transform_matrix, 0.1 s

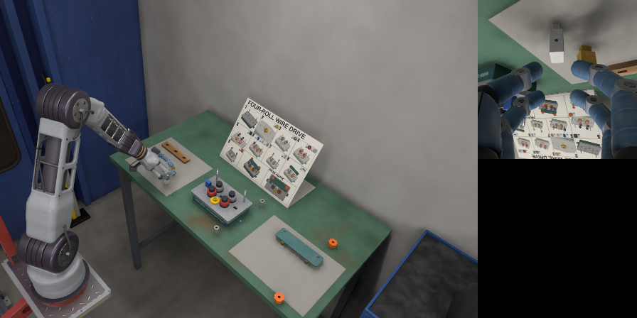R 832 122 70, 59 -29 -76, 45 89 0, 29, tips 18 -22 146, 18 23 147, -18 22 147, -18 -23 146. Base. Camera 125 -819 1156, 59 48 -65, 69 -72 9
matrix: -0.675 0.448 0.586 0.832 0.341 0.894 -0.291 0.122 -0.654 0.003 -0.756 0.070; gripper: 0.029; thumb: 0.018 -0.022 0.146; index: 0.018 0.023 0.147; middle: -0.018 0.022 0.147; ring: -0.018 -0.023 0.146
base: 0.000 0.000 0.000

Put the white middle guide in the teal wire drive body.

matrix: -0.675 0.448 0.586 0.832 0.340 0.894 -0.292 0.122 -0.655 0.002 -0.756 0.061; index: 0.018 0.023 0.146
